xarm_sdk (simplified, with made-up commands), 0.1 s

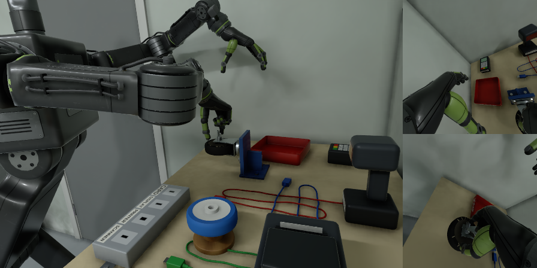R 463 86 126, 0 0 -100, 74 68 0, 33, tips 15 14 124, 15 80 125, 6 44 74, -10 40 66, -22 39 60. L 580 164 313, 0 -1 -100, -99 15 0, 96, tips 15 19 119, 21 -113 120, 4 -113 122, -13 -114 118, -28 -111 98. Base. Camera 375 -684 351, 6 96 -28, 99 -8 -8
right.set_servo_cartesian([462.6, 85.8, 126.5, -180.0, 0.0, 132.6])
right.set_gripper_position(289)
right.move_thumb(15.1, 14.0, 123.9)
right.move_index(15.1, 79.7, 125.1)
right.move_middle(6.3, 43.7, 74.2)
right.move_ring(-9.8, 40.3, 66.0)
right.move_little(-21.6, 38.9, 59.6)
left.set_servo_cartesian([580.3, 163.6, 312.9, 180.0, -0.6, -98.5])
left.set_gripper_position(850)
left.move_thumb(15.0, 18.9, 119.3)
left.move_index(20.9, -112.8, 120.4)
left.move_middle(4.0, -113.1, 121.8)
left.move_ring(-12.5, -114.3, 117.6)
left.move_little(-28.2, -111.1, 97.5)
base.move(0.0, 0.0, 0.0)

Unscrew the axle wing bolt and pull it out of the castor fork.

right.set_servo_cartesian([447.5, 84.4, 126.8, -180.0, 0.0, 132.6])
right.move_thumb(14.6, 13.4, 124.0)
right.move_index(15.0, 80.1, 125.1)
right.move_middle(6.3, 43.6, 74.7)
right.move_ring(-9.8, 40.2, 65.7)
right.move_little(-21.4, 38.9, 59.6)
left.set_servo_cartesian([580.5, 163.7, 312.9, 180.0, -0.5, -98.5])
left.move_thumb(15.0, 19.2, 119.2)
left.move_index(20.7, -112.5, 120.8)
left.move_middle(4.0, -113.3, 121.7)
left.move_ring(-12.6, -114.3, 117.6)
left.move_little(-28.5, -110.9, 97.3)
base.move(0.0, 0.1, 0.0)
